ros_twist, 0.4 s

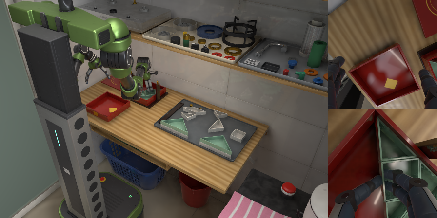R 612 17 45, -3 -26 -96, -70 -68 21, 0, tips 0 -7 144, 12 7 146, -12 6 146. L 361 256 176, 0 0 -100, 81 -58 0, 126, tips 0 75 145, 12 -74 147, -12 -74 147. Base. Camera -796 -1097 1183, 66 47 -59, 57 -82 -1

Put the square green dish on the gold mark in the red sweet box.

right_twist: {linear: {x: -0.001, y: 0.000, z: 0.000}, angular: {x: 0.00, y: 0.00, z: 0.00}}
right_gripper: {position: 0.000}
right_thumb: {thumb_x: 0.000, thumb_y: -0.056, thumb_z: 0.030}
right_index: {index_x: 0.000, index_y: 0.050, index_z: 0.025}
right_middle: {middle_x: 0.000, middle_y: 0.050, middle_z: 0.027}
left_twist: {linear: {x: 0.000, y: 0.000, z: 0.000}, angular: {x: 0.00, y: 0.00, z: 0.00}}
left_gripper: {position: 0.126}
left_thumb: {thumb_x: 0.000, thumb_y: 0.000, thumb_z: 0.000}
left_index: {index_x: 0.000, index_y: 0.000, index_z: 0.000}
left_middle: {middle_x: 0.000, middle_y: 0.000, middle_z: 0.000}
cmd_vel: {linear: {x: 0.000, y: 0.000}, angular: {z: 0.000}}
